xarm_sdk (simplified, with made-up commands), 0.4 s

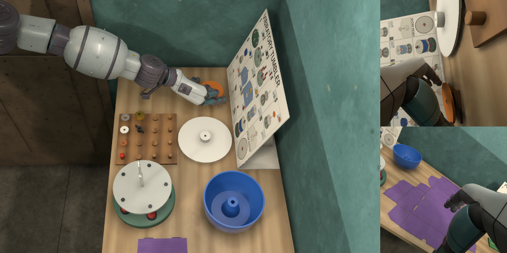R 563 -149 207, 0 -1 -100, 100 0 0, 119, tips 21 -14 152, 30 130 154, 6 130 154. L 931 595 33, 62 55 -56, -67 74 -1, 70, tips 21 3 154, 22 -120 155, 9 -54 93. Base. Camera 756 -258 1098, 7 55 -83, 100 -8 3
right.set_servo_cartesian([563.1, -148.7, 206.9, -179.9, 0.4, 89.8])
right.set_gripper_position(850)
right.move_thumb(21.4, -13.6, 151.9)
right.move_index(29.9, 129.6, 153.6)
right.move_middle(5.8, 130.3, 154.5)
left.set_servo_cartesian([931.2, 595.2, 33.1, -179.0, 55.9, -136.9])
left.set_gripper_position(500)
left.move_thumb(21.3, 3.4, 153.6)
left.move_index(21.7, -119.8, 155.1)
left.move_middle(8.6, -54.3, 92.9)
base.move(0.0, 0.0, 0.0)

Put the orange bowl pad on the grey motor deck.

right.set_servo_cartesian([563.1, -148.6, 207.1, -180.0, 0.4, 89.8])
right.move_thumb(21.2, -13.5, 151.9)
right.move_index(30.0, 129.5, 153.6)
right.move_middle(5.7, 130.2, 154.5)
left.set_servo_cartesian([931.7, 594.9, 29.4, -178.9, 56.1, -136.8])
left.move_index(21.8, -119.9, 155.0)
left.move_middle(8.5, -54.0, 92.7)
base.move(0.0, 0.2, 0.0)
